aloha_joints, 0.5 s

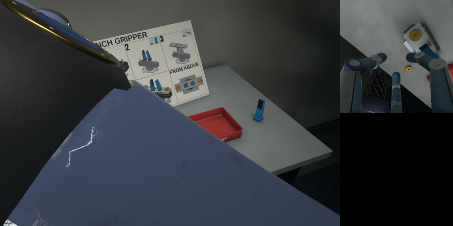R joints -39 54 -61 72 47 79 75, 613 68 148, 0 0 -100, -9 -100 0, 44, tips 0 -30 147, 26 15 146, -26 15 147. Torso joints 517. Camera 214 144 492, 62 -48 -62, -66 -75 -8
[-0.676, 0.951, -1.071, 1.265, 0.812, 1.375, 1.313, 0.31, 0.000, -0.030, 0.147, 0.026, 0.015, 0.146, -0.026, 0.015, 0.147, 0.517]

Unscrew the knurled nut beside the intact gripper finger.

[-0.508, 1.119, -1.131, 0.936, 0.952, 1.524, 2.113, 0.31, 0.000, -0.031, 0.147, 0.026, 0.015, 0.147, -0.026, 0.015, 0.147, 0.516]
